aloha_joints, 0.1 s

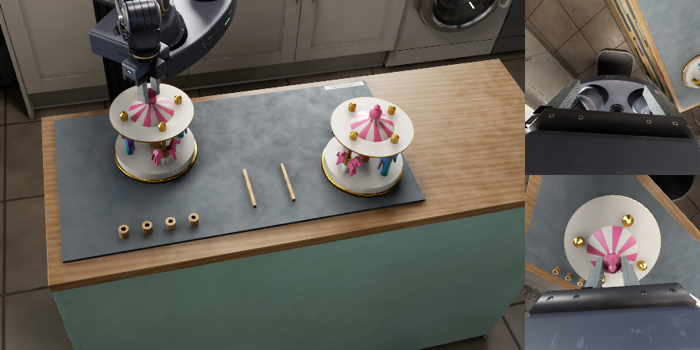R joints 72 -6 23 107 -12 63 145, 248 -483 216, 0 0 -100, 17 98 0, 29. L joints -54 9 -7 84 -13 102 46, 304 55 423, 0 0 -100, 0 -100 0, 110. Torso joints 583. Base. Camera 919 -1418 1276, -24 60 -76, 90 42 6
[-0.938, 0.158, -0.114, 1.463, -0.222, 1.779, 0.805, 1.00, 1.255, -0.101, 0.397, 1.876, -0.212, 1.098, 2.533, 0.26, 0.583, 0.000, 0.000, 0.000]

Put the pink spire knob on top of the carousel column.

[-0.938, 0.158, -0.114, 1.461, -0.222, 1.780, 0.805, 1.00, 1.268, -0.099, 0.410, 1.882, -0.213, 1.091, 2.840, 0.36, 0.583, 0.000, 0.000, 0.000]
